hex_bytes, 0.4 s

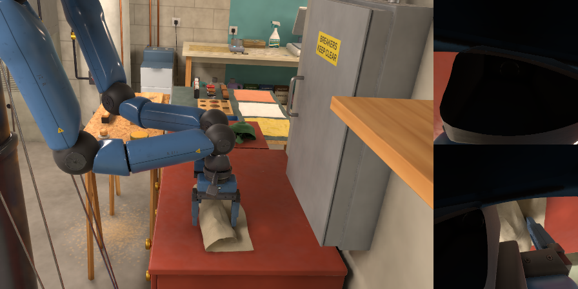R 30 581 848, 0 100 -1, 100 0 5, 89. L 16 580 954, 0 100 0, -100 0 -5, 45. Base. Camera 1530, 2 40 92, 100 -6 0

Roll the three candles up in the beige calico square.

8038388178008008000548027FE7DA800800800975800800800
